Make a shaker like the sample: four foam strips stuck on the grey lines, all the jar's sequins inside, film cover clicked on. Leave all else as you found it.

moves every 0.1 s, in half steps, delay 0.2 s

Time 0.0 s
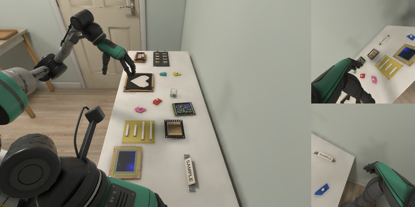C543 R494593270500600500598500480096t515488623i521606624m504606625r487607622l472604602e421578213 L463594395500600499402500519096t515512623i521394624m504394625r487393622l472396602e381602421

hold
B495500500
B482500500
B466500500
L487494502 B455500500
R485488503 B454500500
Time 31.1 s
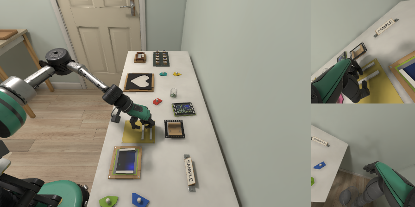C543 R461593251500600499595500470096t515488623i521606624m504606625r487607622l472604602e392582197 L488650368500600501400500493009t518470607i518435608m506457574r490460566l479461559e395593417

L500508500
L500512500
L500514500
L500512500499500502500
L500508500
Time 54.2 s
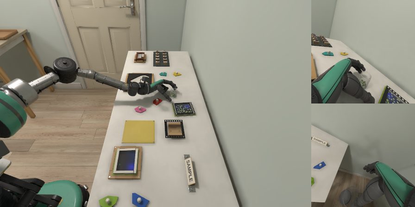C543 R461593251500600499595500470096t515488623i521606624m504606625r487607622l472604602e392583197 L525646432586545477465521409073t515508624i524420625m506419625r490460566l479461559e396605418

Li500505500m500505500
Li500505500m500505500
Li500505500m500505500
Li500505500m500504500
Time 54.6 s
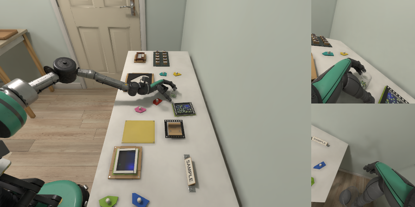C543 R461593251500600499595500469096t515488623i521606624m504606625r487607622l472604602e392583197 L525646432586545477465521409067t515508624i524426625m506425625r490460566l479461559e396605418

Li500505500m500504500
Li500505500m500504500
Li500505500m501504500
Li500505500m501504500
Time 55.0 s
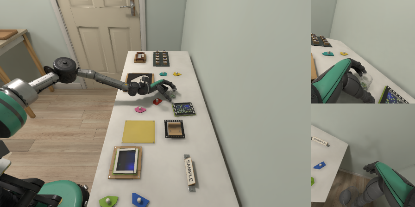C543 R461593251500600499595500469096t515488623i521606624m504606625r487607622l472604602e392583197 L525646432586545477465521409061t515508624i524432625m506431625r490460566l479461559e396605418

Li500505500m500505500
Li500505500m500505500
Li500505500m500505500
Li500505500m500505500
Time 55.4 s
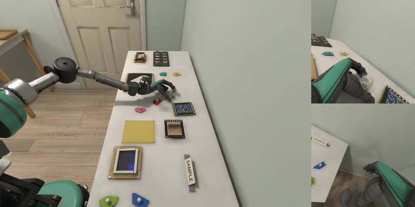C543 R461593251500600499595500469096t515488623i521606624m504606625r487607622l472604602e392583197 L525646432586545477465521409056t515508624i524438625m507436625r490460566l479461559e396605418

Li500506500m500505500
Li500506500m500505500
Li500505500m500505500
Lm500505500
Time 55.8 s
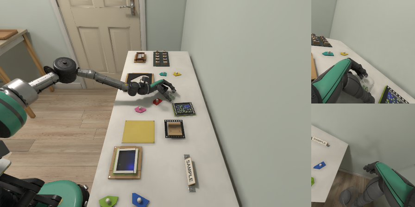C543 R461593251500600499595500469096t515488623i521606624m504606625r487607622l472604602e392583197 L525646432586545477465521409049t515508624i524444626m506443625r490460566l479461559e396605418

Lt500497501i499503499m500501499
Lt500491501i499505498m500502498r500500499l500500499
L499498502t500496500i500501500m500502500r500500501l500500501
Lt500500499i501499500l500500501
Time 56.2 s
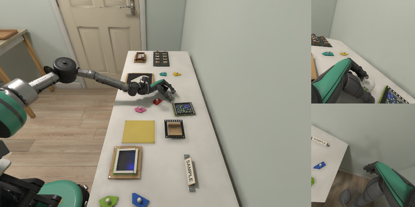C543 R461593251500600499595500470096t515488623i521606624m504606625r487607622l472604602e392583197 L525646432586545477465521409043t515507625i524449626m506448625r490460566l479461559e396605418

Lt500501500i499502499m499500500r499500500l501500500
Lt500490501i498505498m499504498r500500497l501500497
Lt500483502i499506498m499506497r500500497
Lr500500497
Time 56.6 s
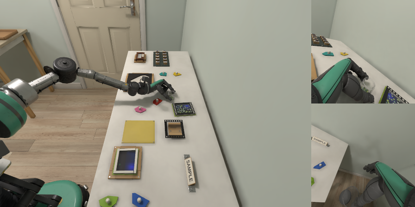C543 R461593251500600499595500469096t515488623i521606624m504606625r487607622l472604602e392583197 L525646432586545477465521409038t515504624i523453625m506450625r490460566l479461560e396605418

Lt500487501r500500497l500500498
Lr500500497l500500498
Li497507497r500500497l501499498
Lt501489501r500500497l501499498
